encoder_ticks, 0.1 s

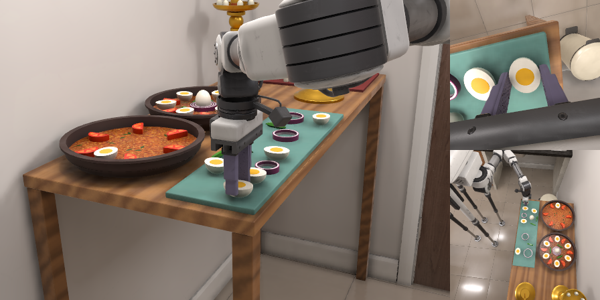R joints -91 92 105 139 -79 -79 -57, 526 117 37, 0 1 -100, -13 99 1, 41. Torso joints 673. Base. Camera 75 839 411, 52 -78 -35, -84 -54 -2
1017,3092,3242,3634,1146,1145,1395,41,673,0,0,2048

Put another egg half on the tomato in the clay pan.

1017,3092,3241,3634,1145,1145,1395,38,673,0,0,2048
